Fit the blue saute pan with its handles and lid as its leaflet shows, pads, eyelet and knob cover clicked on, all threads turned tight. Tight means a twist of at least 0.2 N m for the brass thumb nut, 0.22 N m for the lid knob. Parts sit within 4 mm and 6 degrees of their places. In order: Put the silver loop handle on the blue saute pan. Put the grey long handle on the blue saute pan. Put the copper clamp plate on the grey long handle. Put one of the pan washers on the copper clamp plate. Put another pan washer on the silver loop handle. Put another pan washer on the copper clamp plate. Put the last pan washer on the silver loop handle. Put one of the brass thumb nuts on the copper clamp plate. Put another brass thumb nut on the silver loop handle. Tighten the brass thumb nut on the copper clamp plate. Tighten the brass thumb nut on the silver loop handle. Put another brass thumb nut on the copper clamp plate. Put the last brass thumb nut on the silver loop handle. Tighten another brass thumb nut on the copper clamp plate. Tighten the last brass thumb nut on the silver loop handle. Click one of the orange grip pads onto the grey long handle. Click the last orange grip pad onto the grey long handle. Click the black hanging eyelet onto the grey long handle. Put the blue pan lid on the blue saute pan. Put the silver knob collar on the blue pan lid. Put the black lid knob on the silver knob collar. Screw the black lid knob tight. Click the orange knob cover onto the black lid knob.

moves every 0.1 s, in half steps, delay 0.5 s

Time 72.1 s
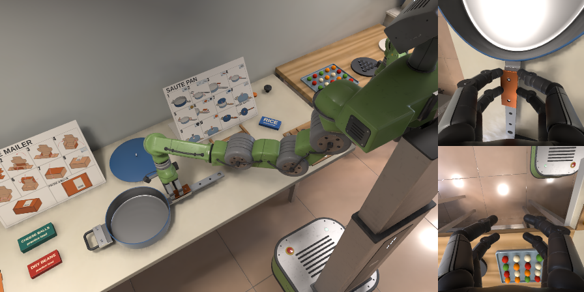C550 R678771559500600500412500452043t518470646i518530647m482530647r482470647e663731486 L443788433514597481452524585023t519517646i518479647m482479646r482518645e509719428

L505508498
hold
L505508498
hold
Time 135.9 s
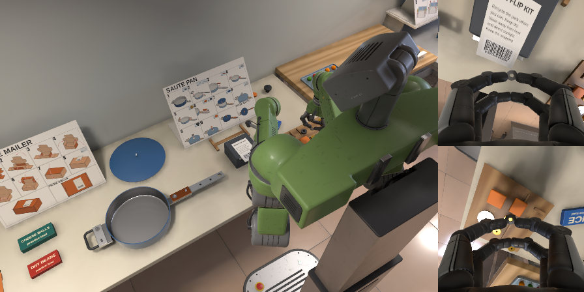C550 R590777508501600501414500551010t518487631i518513631m482506630r482494630e608743438 L533778474500600501555499583011t518514631i518487631m482494630r482506630e529730399

R383498444 L413500455497426501500
R384500440 L413500453499426502500
R388498438 L416500452499426502500
R389498434 L417500450499426502500e483500484
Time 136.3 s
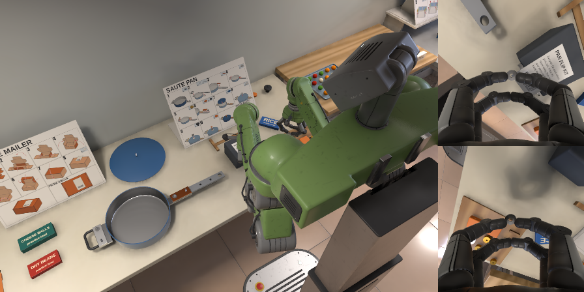C550 R565777500501600500413501550010t518487631i518513631m482506630r482494630e601742438 L513778467501600501504499600011t518514631i518487631m482494630r482506630e524733393

R390498432 L418500449497426501500
R390498432 L419500447497426501500
R389498434 L419498447499426502500
R389498434 L419500445500426500500
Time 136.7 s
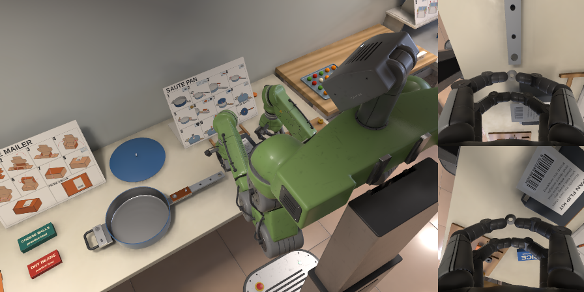C550 R540777489501600500413501550010t518487631i518513631m482506630r482494630e591742438 L495778458501600501452500587011t518514631i518487631m482494630r482506630e520736388

R389498434 L419498445499426502500
R392498433501498503500 L420498443497426501500
R395502435 L421498446497426501500
R402506440 L421498446499426502500
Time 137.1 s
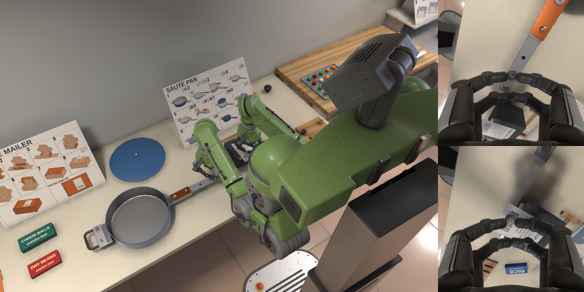C550 R517777476501600500413501550010t518487631i518513631m482506630r482494630e579742437 L477778447501600500413500549011t518514631i518487631m482494630r482506630e516736384

R422512453 L421498446499426502500
R451516468 L422498444499426502500e461494500
R479512484498500504500e489492495 L424498445499426502500e459492499
L423498447499426502500
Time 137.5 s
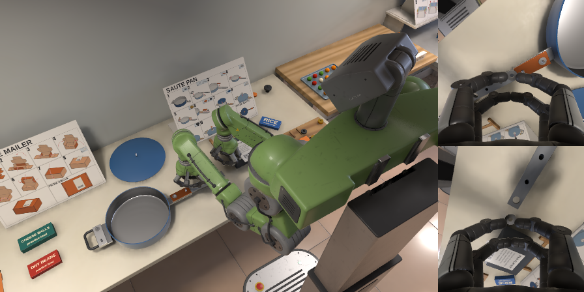C550 R493778462502600501413501549010t518487631i518513631m482506630r482494630e563739435 L459778436501600500400501497011t518514631i518487631m482494630r482506630e512738383

R503498499 L423496447499426502500
L421498446499426502500
L421498446499426502500
L421498446499426502500
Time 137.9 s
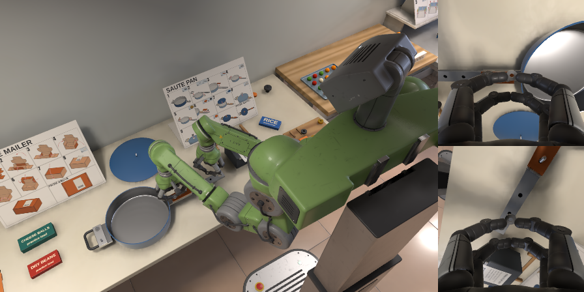C550 R479781454502600500413501549010t518487631i518513631m482506630r482494630e552732432 L442779424501600500416501445011t518514631i518487631m482494630r482506630e504738383

L422498444499426502500
L423500447499426502500
L428502449499426502500
L433506453499428502500
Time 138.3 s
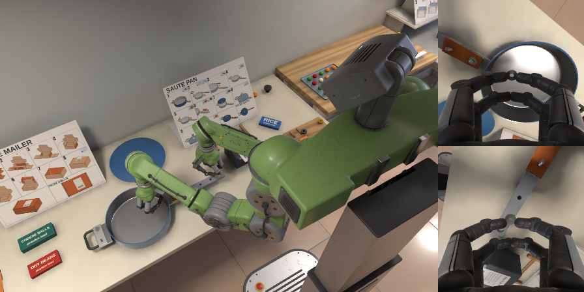C550 R478781454500600500413500549010t518487631i518513631m482506630r482494630e551732432 L425779413501600500457500410011t518514631i518487631m482494630r482506630e493738383

L446512463501438503500
L463514475501452503500
L486510487499472502500
hold
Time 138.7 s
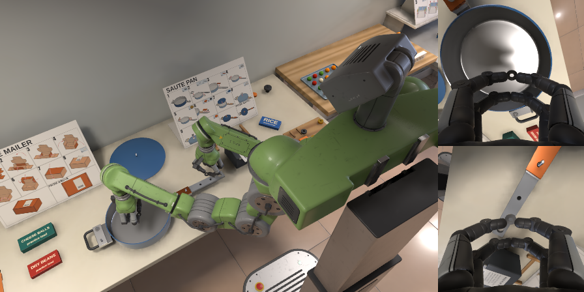C550 R478781454500600500413500549010t518487631i518513631m482506630r482494630e552732432 L407779402501600500510500401011t518514631i518487631m482494630r482506630e480736381

L504498500
L504496500501502503500
hold
L503498499
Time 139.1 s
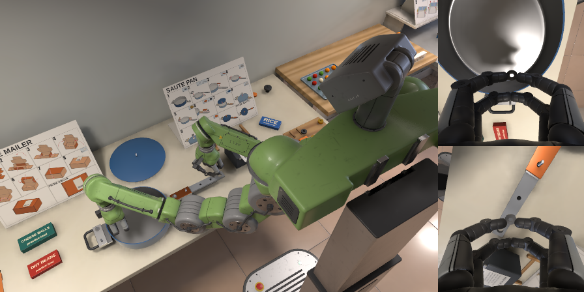C550 R478781454500600500413500549010t518487631i518513631m482506630r482494630e552732432 L397782395501600500549500413011t518514631i518487631m482494630r482506630e471734379

hold
hold
R504496500 L504496500
L506496501
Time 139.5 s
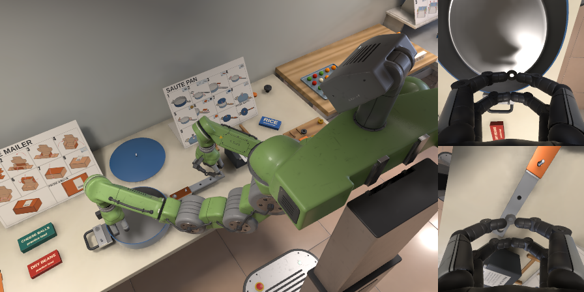C550 R478781454500600500413500549010t518487631i518513631m482506630r482494630e552732432 L397782395500600500551500414011t518514631i518487631m482494630r482506630e471735379

hold
hold
hold
B500503500
B500512500
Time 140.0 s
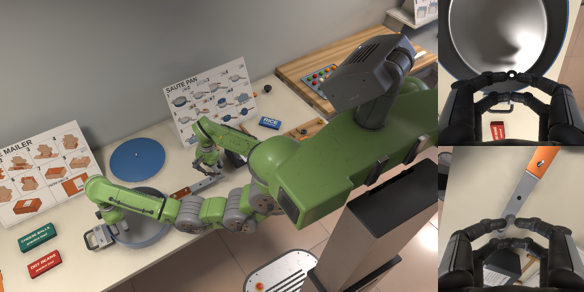C550 R478781454500600500413500549010t518487631i518513631m482506630r482494630e552732432 L397782395500600500551500414011t518514631i518487631m482494630r482506630e471735379

B500525500
B499536499
R493500495 B499541499
B500542500
B500537500
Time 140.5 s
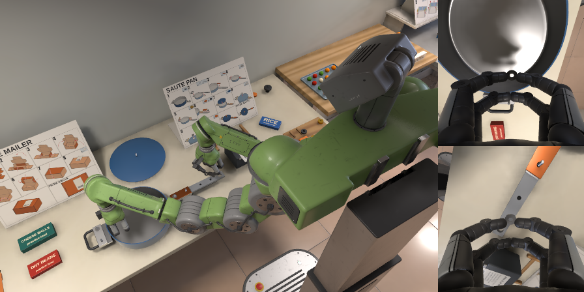C550 R478781454500600500413500549010t518487631i518513631m482506630r482494630e551732432 L397782395500600500551500414011t518514631i518487631m482494630r482506630e471735379

B500527500
B500514500
hold
hold
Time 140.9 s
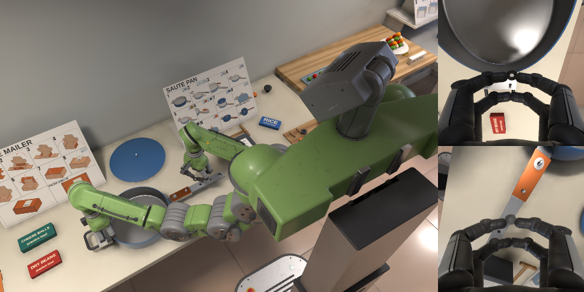C550 R465781446500600500413500549010t518487631i518513631m482506630r482494630e540732426 L383783388500600500550500414011t518514631i518487631m482494630r482506630e459735372

L506496501
Rt500504499i500492496
hold
hold
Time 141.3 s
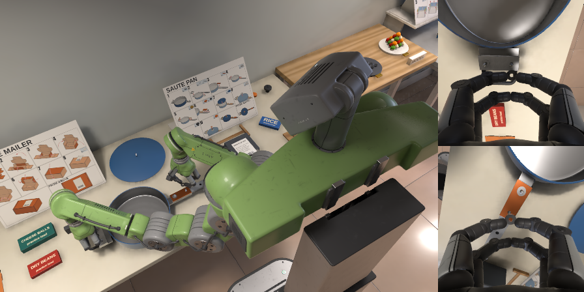C550 R455781441501600500413500549010t518487631i518513631m482506630r482494630e530732420 L374783383500600500550500414011t518514631i518487631m482494630r482506630e449735367

Li500507496
hold
hold
hold
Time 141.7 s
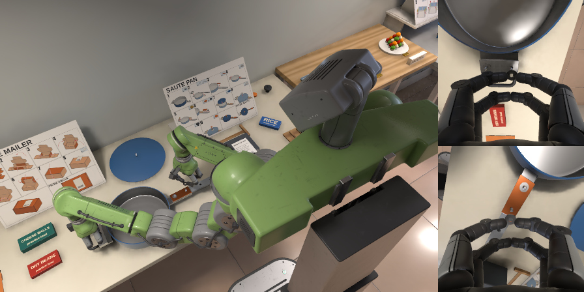C550 R457781442500600500413500549010t518486631i518513631m482506630r482494630e530732420 L376782384500600500550500414011t518514631i518487631m482494630r482506630e449735367

R501514498 L502510496
R499526497 L500522496
R501522498 L500518496
R503510499 L501508498499498502500
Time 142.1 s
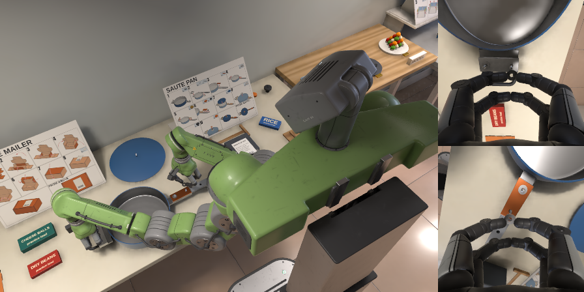C550 R456781442500600500413500549010t518486632i518512631m482506630r482494630e530732420 L375782383500600500550500414011t518514631i518487631m482494630r482506630e449735367

Rt500505497i500494497
R506500501 L506498501
R504498500 L504498500
hold
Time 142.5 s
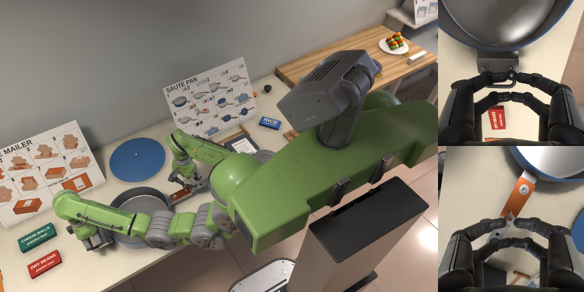C550 R456784442501600500413501549010t518486632i518512631m482506630r482494630e530732420 L375786383501600500550500414011t518514631i518488631m482494630r482506630e449736367

hold
hold
hold
hold
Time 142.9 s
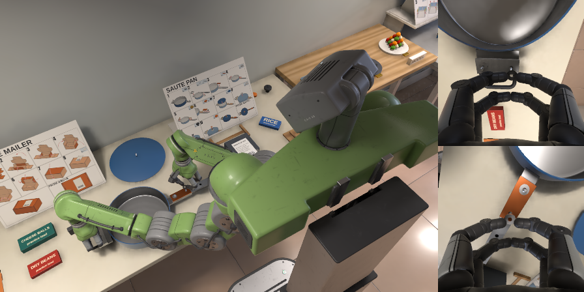C550 R456785442500600500413500549010t518486632i518512631m482506630r482494630e530733420 L375786383500600500551500414011t518514631i518488631m482494630r482506630e450736367

R506506501 L504506500
R505516502499500502500 L502514501500502500500
R505518502 L502516501
R504514500 L503512499
R503514499 L504512500
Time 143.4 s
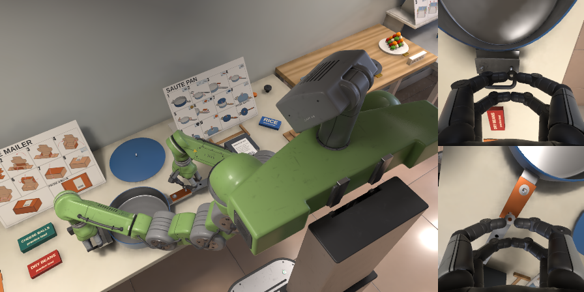C550 R456785442500600500413500549010t518486632i518512631m482506630r482494630e530732420 L375786383500600500551500414011t518514631i518488631m482494630r482506630e450736367

R503516499 L503514499
R503516499 L503518499
R504518500 L503518497
R503512499t500506496i500495498 L504512500
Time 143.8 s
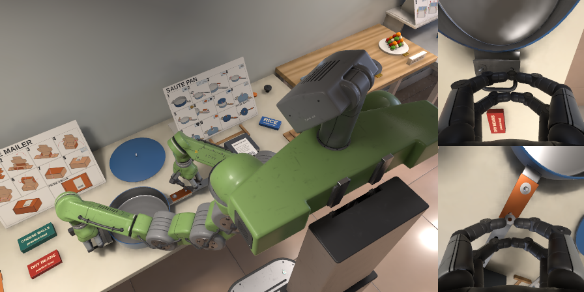C550 R457788442500600500413500549010t518486632i518512631m482506630r482494630e531733420 L374789383500600500550500414011t518514631i518488631m482494630r482506630e450737367

R503504497
hold
hold
Rt500503498i500495498m500496498r500504498 Lt500497498i500505497m500502498r500498498
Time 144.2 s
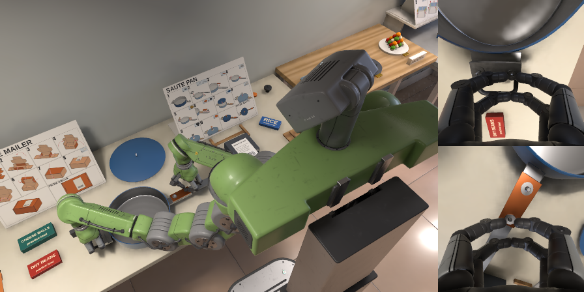C550 R456792442500600500413500549010t518486632i518512631m482506630r482494630e531734420 L374793383500600500550500414011t518514631i518488631m482494630r482506630e450738367

Rt500501499i500498499m500499499r500501499 Lt500499499i500502499m500501499r500499499
Rt500499500i500501500m500501500r500499500 Lt500501500i500499500m500499500r500501500
Rt500498500m500501500r500499500 Lt500502500i500498500m500499500r500501500
Rt500498500i500503500m500502500r500498500 Lt500503500i500497500m500498500r500502500
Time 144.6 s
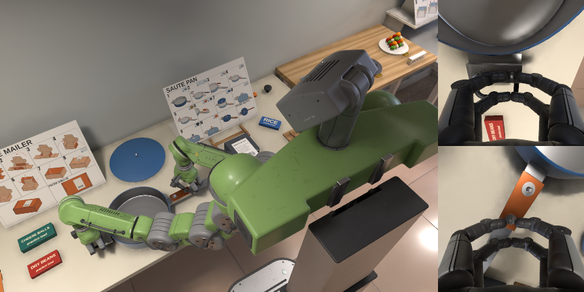C550 R456794442500600499413500549010t518487631i518513631m482506630r482494630e531734420 L375795383500600500550500414011t518514631i518488631m482494630r482506630e450738367

Rt500497500i500504500m500502500r500497500 Lt500505500i500494500m500491501r500509501
Rt500495500i500507500m500507500r500493500 Li500494500m500489501r500511501
Rt500494500i500509500m500511500r500490500 Lt500502500i500496500
Rt500496500i500505500
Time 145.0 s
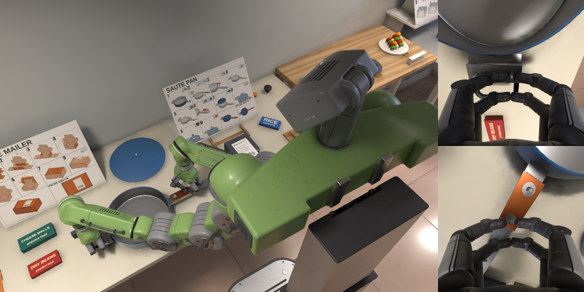C550 R456794442500600500413500549011t518487631i518513631m482507630r482493630e531734420 L375795383500600500550500414011t518514631i518488631m482493629r482507629e450738367

hold
hold
Rr500499500
R503494499t500502499 L503494499
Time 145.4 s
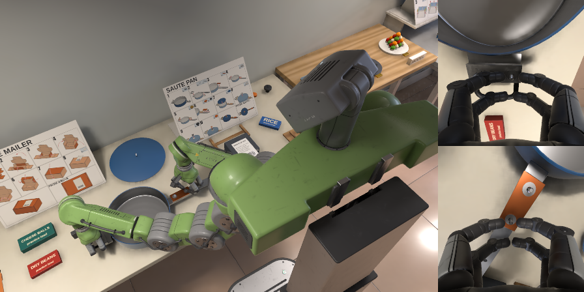C550 R457794442500600500413500549018t518483631i518517631m482510630r482490630e531734420 L375794383500600500550500414021t518519631i518482631m482486630r482514630e450738367

R504478500 L503480499
R504460500t500502500i500498499 L503462499
R503454499i500497499 L503450499
R503458499 L503448497
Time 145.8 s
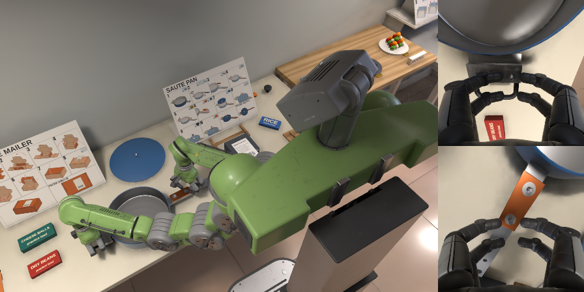C550 R456794442500600500413500549027t518479631i518522631m482519631r482482630e531734420 L375794383500600500550500414023t518520631i518481631m482481631r482519631e450738367

R503474499i500498500 L503450497
R503488499 L503456499
L502472501
hold
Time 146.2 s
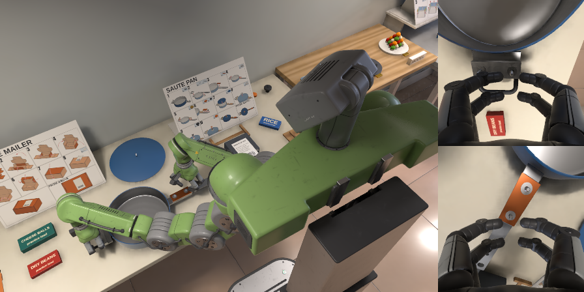C550 R457788442499600500413500549024t518481630i518521631m482519631r482481630e531734420 L375790383500600500550500414023t518520631i518481631m482481631r482519631e450738367

hold
hold
Rt500499500r500499500
Rt500493506i500507506m500506506r500493506
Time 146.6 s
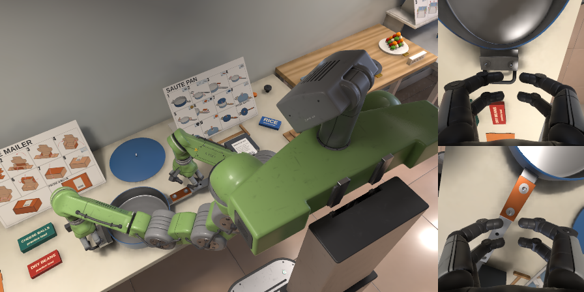C550 R456784442499600500413500549021t518481631i518519630m482519631r482481630e530733420 L375780383500600500551500414023t518520631i518481631m482481631r482519631e449735367

Rt500477515i500523515m500523515r500477515
Rt500461516i500542517m500542517r500458517
Rt500456509i500547509m500547509r500453509
Rt500472502
Rt500483498i500516498m500516498r500484498
hold
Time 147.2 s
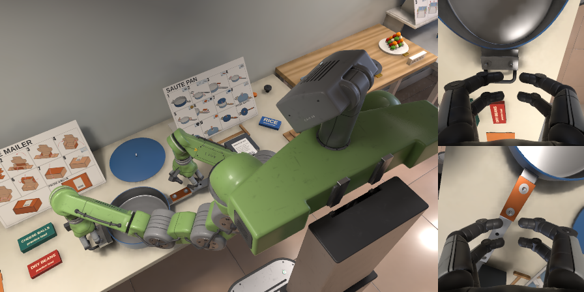C550 R456784442500600500413500549024t518479632i518520632m482520632r482480632e530733420 L375780383500600500550500414023t518520631i518481631m482481631r482519631e449734367

hold
Lm500499500r500501500
Lt500506506i500494506m500493506r500507506
Lt500519513i500477515m500477515r500523515
